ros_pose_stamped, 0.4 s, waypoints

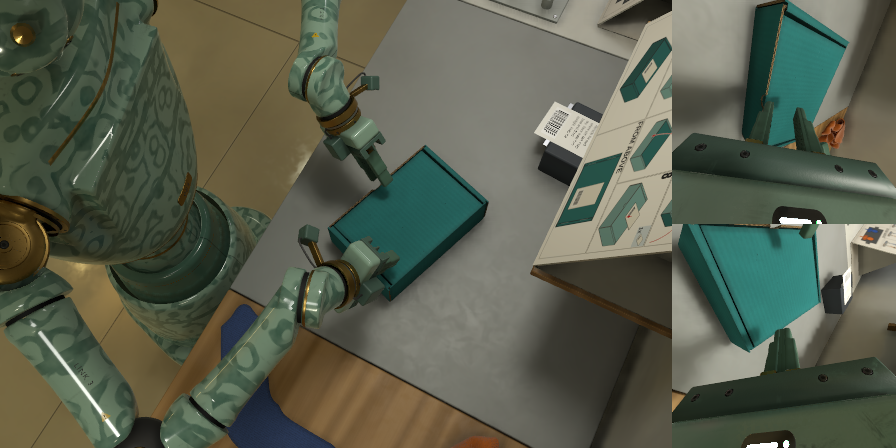R 537 -67 132, 43 60 -68, 39 55 74, 0. L 487 84 115, 50 -31 -81, 67 -45 59, 28. Base. Camera 636 -414 1161, -18 35 -92, 97 23 -10
right_pose: {position: {x: 0.5372, y: -0.0669, z: 0.1318}, orientation: {x: 0.279, y: 0.872, z: 0.383, w: 0.124}}
right_gripper: {position: 0.0000}
left_pose: {position: {x: 0.4871, y: 0.0840, z: 0.1155}, orientation: {x: 0.836, y: 0.451, z: 0.156, w: 0.270}}
left_gripper: {position: 0.0283}
base: {forward: 0.0000, left: 0.0000, turn_left: 0.000}

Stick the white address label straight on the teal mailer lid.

right_pose: {position: {x: 0.5372, y: -0.0669, z: 0.1316}, orientation: {x: 0.278, y: 0.872, z: 0.384, w: 0.124}}
left_pose: {position: {x: 0.5310, y: 0.1388, z: 0.1124}, orientation: {x: 0.747, y: 0.419, z: 0.262, w: 0.445}}
base: {forward: 0.0000, left: 0.0001, turn_left: 0.000}
